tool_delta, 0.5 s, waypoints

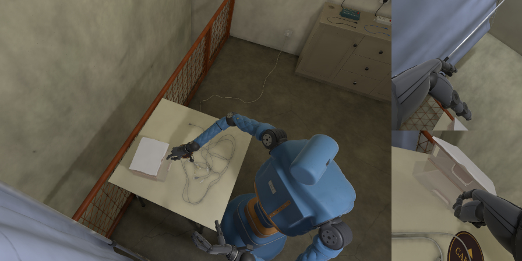R -91 1591 746, -10 99 1, -99 -10 10, 0, tips 35 78 93, 29 110 121, 6 40 65, -13 37 59. L 82 1159 200, -49 -5 87, 83 27 48, 96, tips 17 13 122, 29 -106 123, 6 -107 125, -18 -107 121. Camera 2377, 2 85 52, 100 -3 0

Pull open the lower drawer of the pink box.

R503484499t500499502i500501500m500500500r500500500 L500500500500500500500
